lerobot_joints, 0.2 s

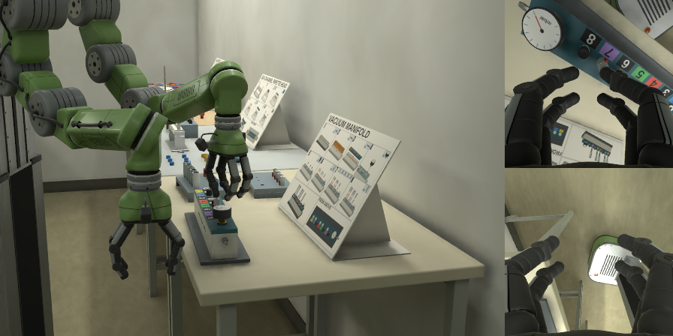R joints 43 -27 81 43 139 120 -99, 367 -462 934, 0 0 -100, -96 -27 0, 68, tips 18 -42 146, 18 42 146, -18 42 146, -18 -42 147. L joints -39 26 16 70 121 147 117, 479 -123 982, 0 0 -100, -73 68 0, 23, tips 19 20 147, 18 -19 146, -18 -19 146, -18 19 146. Torso joints 819. Base. Camera 634 -1548 1384, -7 97 -23, 100 7 0
{"right_j1.pos": 42.6, "right_j2.pos": -27.1, "right_j3.pos": 80.9, "right_j4.pos": 43.3, "right_j5.pos": 139.0, "right_j6.pos": 119.7, "right_j7.pos": -99.0, "right_grip.pos": 54, "right_thumb_x.pos": 18.4, "right_thumb_y.pos": -42.1, "right_thumb_z.pos": 146.4, "right_index_x.pos": 18.4, "right_index_y.pos": 41.6, "right_index_z.pos": 146.3, "right_middle_x.pos": -18.4, "right_middle_y.pos": 42.0, "right_middle_z.pos": 146.2, "right_ring_x.pos": -18.4, "right_ring_y.pos": -41.7, "right_ring_z.pos": 146.6, "left_j1.pos": -38.7, "left_j2.pos": 26.1, "left_j3.pos": 16.0, "left_j4.pos": 70.1, "left_j5.pos": 120.8, "left_j6.pos": 147.0, "left_j7.pos": 116.6, "left_grip.pos": 18, "left_thumb_x.pos": 18.5, "left_thumb_y.pos": 19.9, "left_thumb_z.pos": 146.9, "left_index_x.pos": 18.4, "left_index_y.pos": -19.4, "left_index_z.pos": 146.3, "left_middle_x.pos": -18.4, "left_middle_y.pos": -19.4, "left_middle_z.pos": 146.5, "left_ring_x.pos": -18.4, "left_ring_y.pos": 19.1, "left_ring_z.pos": 146.2, "t1.pos": 818.7, "forward.pos": 0.0, "left.pos": 0.0, "turn_left.pos": 0.0}

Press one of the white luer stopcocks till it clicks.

{"right_j1.pos": 42.6, "right_j2.pos": -27.2, "right_j3.pos": 80.9, "right_j4.pos": 43.3, "right_j5.pos": 139.0, "right_j6.pos": 119.8, "right_j7.pos": -99.0, "right_grip.pos": 54, "right_thumb_x.pos": 18.4, "right_thumb_y.pos": -42.3, "right_thumb_z.pos": 146.4, "right_index_x.pos": 18.4, "right_index_y.pos": 42.4, "right_index_z.pos": 146.3, "right_middle_x.pos": -18.4, "right_middle_y.pos": 42.3, "right_middle_z.pos": 146.2, "right_ring_x.pos": -18.4, "right_ring_y.pos": -42.4, "right_ring_z.pos": 146.6, "left_j1.pos": -38.7, "left_j2.pos": 26.2, "left_j3.pos": 14.7, "left_j4.pos": 70.5, "left_j5.pos": 122.4, "left_j6.pos": 144.9, "left_j7.pos": 118.2, "left_grip.pos": 19, "left_thumb_x.pos": 18.5, "left_thumb_y.pos": 19.6, "left_thumb_z.pos": 146.9, "left_index_x.pos": 18.4, "left_index_y.pos": -19.5, "left_index_z.pos": 146.3, "left_middle_x.pos": -18.4, "left_middle_y.pos": -19.5, "left_middle_z.pos": 146.4, "left_ring_x.pos": -18.4, "left_ring_y.pos": 18.5, "left_ring_z.pos": 146.2, "t1.pos": 818.6, "forward.pos": 0.2, "left.pos": 0.0, "turn_left.pos": 0.0}
